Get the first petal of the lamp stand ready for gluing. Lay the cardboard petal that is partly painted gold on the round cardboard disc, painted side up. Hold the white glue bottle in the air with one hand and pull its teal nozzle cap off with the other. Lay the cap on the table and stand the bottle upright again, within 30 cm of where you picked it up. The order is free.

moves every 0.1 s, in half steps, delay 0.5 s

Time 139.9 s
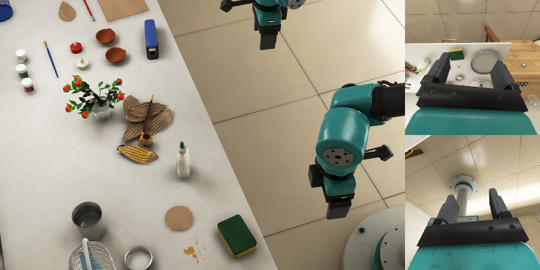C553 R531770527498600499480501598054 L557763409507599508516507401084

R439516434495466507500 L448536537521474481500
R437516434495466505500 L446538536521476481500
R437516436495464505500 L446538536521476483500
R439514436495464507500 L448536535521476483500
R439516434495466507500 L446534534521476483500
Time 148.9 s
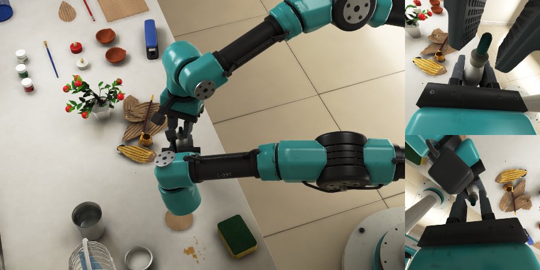C553 R481791471492597479407500536028 L481808479498526597600500502030

R500498500
R500490500
R500482500
R500474500
R500474500
R500470500
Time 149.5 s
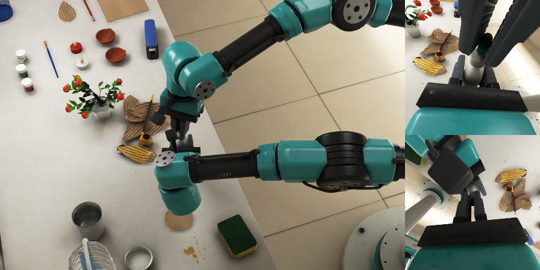C553 R481791471492597479407500536010 L481808479498526597600500502030

R500468500
R500480500
hold
hold
R502502516500506500500 L491500495500494500500
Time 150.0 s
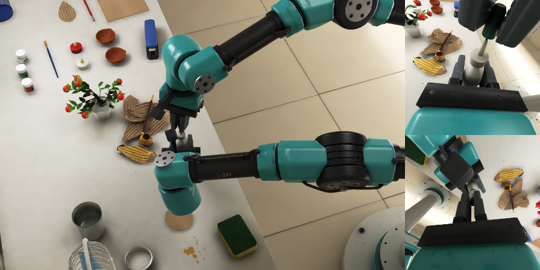C553 R481785471492597479407500536010 L481808479498526597600500502030

R503504537500512500500 L479502489500486500500
R503506563500518500500 L466502481500476500500
R504512583500526500500 L457504473500470500500
R506514594500530500500 L452504471500466500500
R506520596500532500500 L448506470500464500500
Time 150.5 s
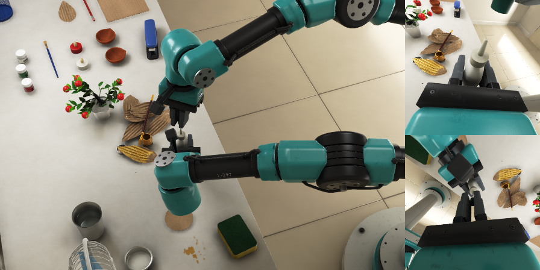C553 R481782472492598479407500537010 L480808478497526597600500503030

R505532590500534500500 L446506470500462500500
R504546580500534500500 L446506468500462500500
R503562559500534500500 L448506466500462500500
R501576545500534500500 L446506466500462500500
R500588524500534500500 L448506468500462500500
